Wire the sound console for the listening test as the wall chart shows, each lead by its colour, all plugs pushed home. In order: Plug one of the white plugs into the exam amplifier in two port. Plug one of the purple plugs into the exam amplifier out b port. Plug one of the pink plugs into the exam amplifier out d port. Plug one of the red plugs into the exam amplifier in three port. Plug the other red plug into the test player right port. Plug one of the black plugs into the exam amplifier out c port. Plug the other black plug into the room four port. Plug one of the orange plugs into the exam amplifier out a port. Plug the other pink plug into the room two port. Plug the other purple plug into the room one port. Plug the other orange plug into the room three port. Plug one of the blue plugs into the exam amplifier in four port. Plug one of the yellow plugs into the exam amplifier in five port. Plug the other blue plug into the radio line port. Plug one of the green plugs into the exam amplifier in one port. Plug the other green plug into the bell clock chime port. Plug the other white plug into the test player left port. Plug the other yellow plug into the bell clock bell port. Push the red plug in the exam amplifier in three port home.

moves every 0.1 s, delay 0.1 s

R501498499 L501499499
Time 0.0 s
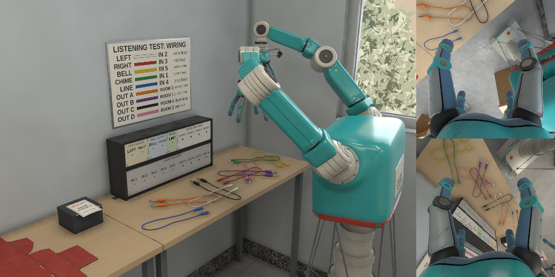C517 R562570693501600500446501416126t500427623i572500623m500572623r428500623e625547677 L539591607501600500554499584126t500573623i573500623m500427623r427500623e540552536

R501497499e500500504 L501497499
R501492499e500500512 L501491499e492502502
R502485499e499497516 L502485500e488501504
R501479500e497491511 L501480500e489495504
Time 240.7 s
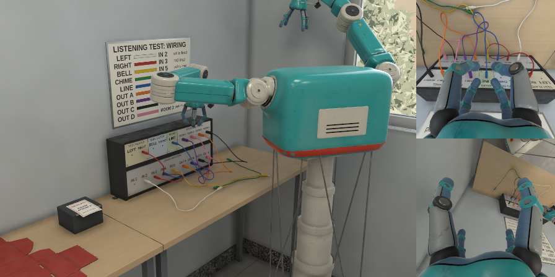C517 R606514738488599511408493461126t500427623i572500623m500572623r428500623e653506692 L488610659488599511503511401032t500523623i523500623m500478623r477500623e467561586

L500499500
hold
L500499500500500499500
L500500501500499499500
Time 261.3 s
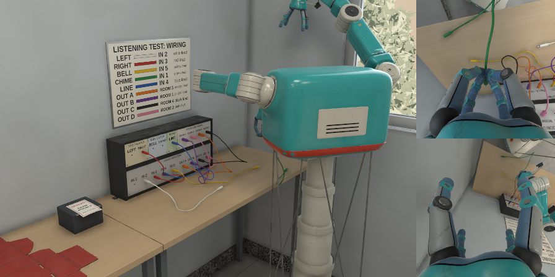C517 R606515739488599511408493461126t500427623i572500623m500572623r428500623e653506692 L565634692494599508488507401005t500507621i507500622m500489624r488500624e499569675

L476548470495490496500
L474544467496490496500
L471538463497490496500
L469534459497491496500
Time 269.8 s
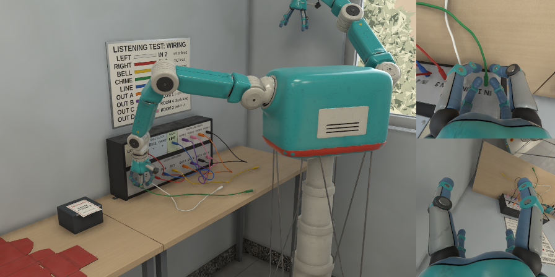C517 R606514738488599511408493461126t500427623i572500623m500572623r428500623e654506692 L437666628498597525506525403023t500518623i518500623m500482623r481500623e467553592

L510497489r501500500
L505498494
hold
hold
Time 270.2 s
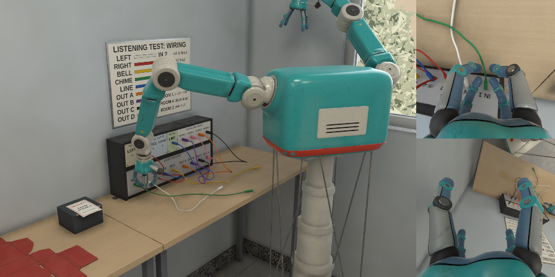C517 R606514738488599511408493461126t500427623i572500623m500572623r428500623e654506692 L441665624498597525506525403023t500518623i518500623m500482623r482500623e468549590

hold
hold
L501499500
hold
hold
L500499500
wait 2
R500498499
R500494499e500496500 L500494500e500496500
R500486499e500488500 L500486500e500488499
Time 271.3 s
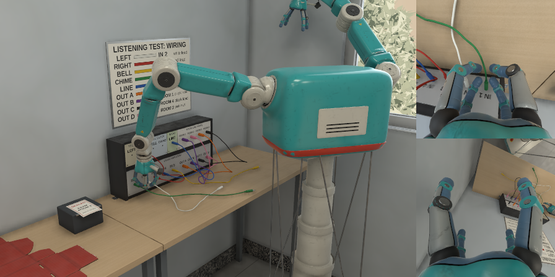C517 R606514738488599511408493461126t500427623i572500623m500572623r428500623e654506692 L441665624498597525506525403023t500518623i518500623m500482623r482500623e468549590

R500478499e496481498 L500478499e500480499
R500473499e489480496 L500474498e501476499
R500472499e488480494 L500473500e501476499
R500476500e495479497 L500477499e500478499
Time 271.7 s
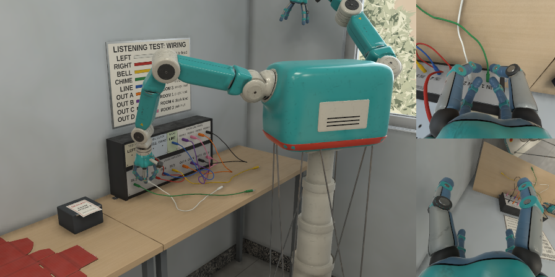C517 R606506738488599511408493461126t500427623i572500623m500572623r428500623e651499691 L441657624498597525506525403023t500518623i518500623m500482623r482500623e468541590

R500479500e501480501 L500479499e500481499
R501484500e513479506 L500483500e499485499
R501491500e513486505
R500497500e506496502 L501498499
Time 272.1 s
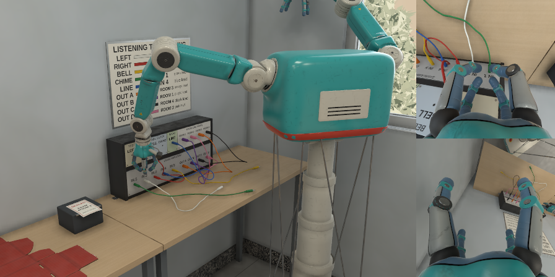C517 R606497738488599511408493461126t500427623i572500623m500572623r428500623e652490691 L441648624498597525506525403023t500518623i518500623m500482623r482500623e468532590

hold
hold
hold
L509499499499504501500t500503500i503500500m500496500r497500500
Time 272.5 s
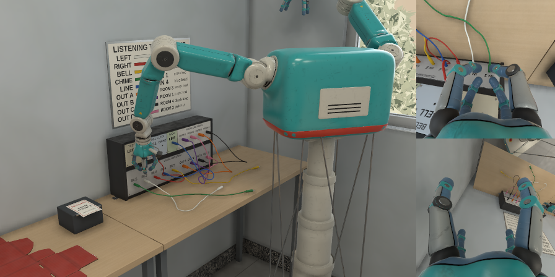C517 R606497739488599511408493461126t500427623i572500623m500572623r428500623e653489692 L441648624498597525506525403023t500518623i518500623m500482623r482500623e468532590

L518500499499509501500t500504500i504500500m500495500r496500500
L521501499499511502500t500504500r496500500
L521501498498510502500
L521500499498510502500
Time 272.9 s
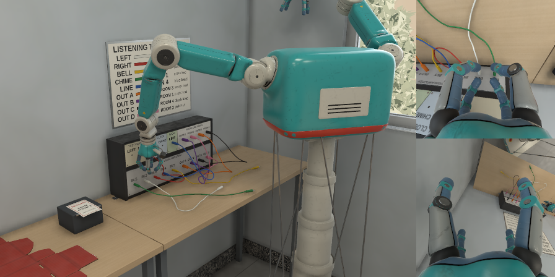C517 R606497738488599511408493461126t500427623i572500623m500572623r428500623e653489692 L447648624499597524495524403030t500522623i521500623m500479623r479500623e468531589

L521500499498510502500
L521501499499510502500
L521501499499510502500
L520501499499509502500
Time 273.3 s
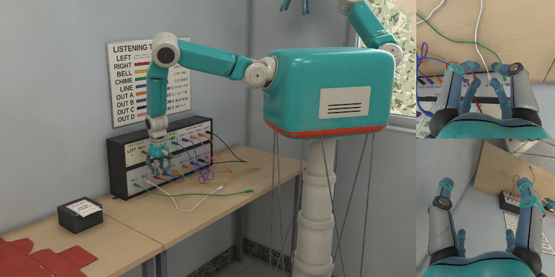C517 R606497738488599511408493461126t500427623i572500623m500572623r428500623e653489692 L456649624499598521480521404032t500522623i522500623m500478623r478500623e469530589

L519500499499509502500
L520501499499509502500
L519501499499509502500
L519501499499509502500
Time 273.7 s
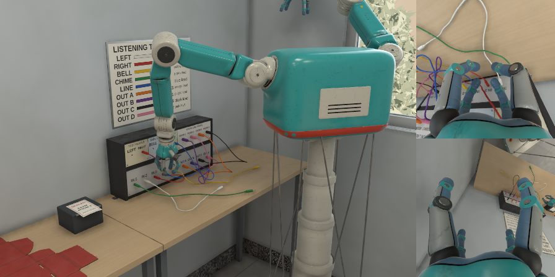C517 R606497738488599511408493461126t500427623i572500623m500572623r428500623e653489692 L465650623499598520466518408032t500523623i522500623m500477623r478500623e469529590

L519501499499509502500
L529503500498515502500
L547505503498525504500
L558507509500532504500e496530492
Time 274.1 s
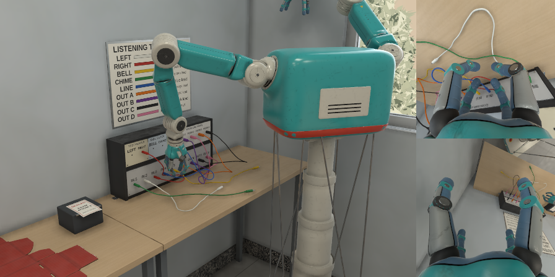C517 R606497738488599511408493461126t500427623i572500623m500572623r428500623e653489692 L472651623499598518454516413032t500523623i522500623m500477623r478500623e468531589

L560510515501535503500e495543491
L561512518500538501500e495552494
L560511523500539500500e497557504
L559512522500537500500
